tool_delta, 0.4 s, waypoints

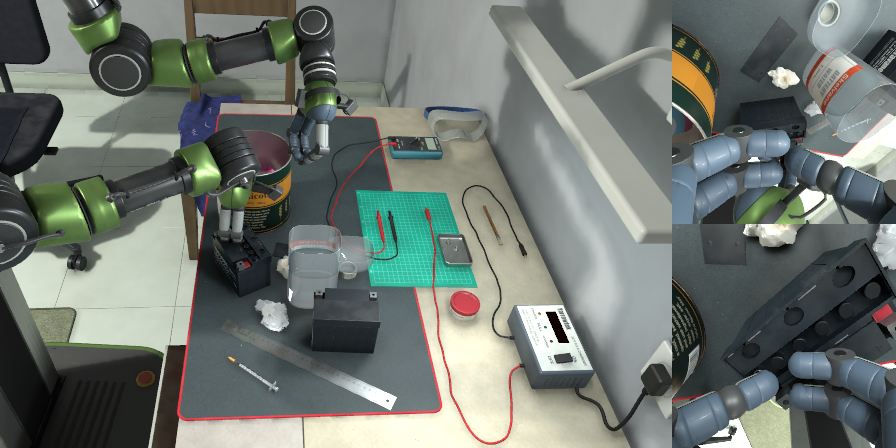R -138 771 807, -7 100 -2, -3 -2 -100, 6, tips 0 -12 129, 12 12 131, -12 10 131. L -11 645 869, -17 92 -35, 45 -25 -86, 0, tips 0 9 130, 12 -5 129, -12 -7 131. Base. Camera 862, 5 67 74, 100 -7 0

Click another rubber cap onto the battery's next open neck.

R503504498482502501499t500500500i500500500m500500500 Lt500497498i500500500m500505497 B500500500
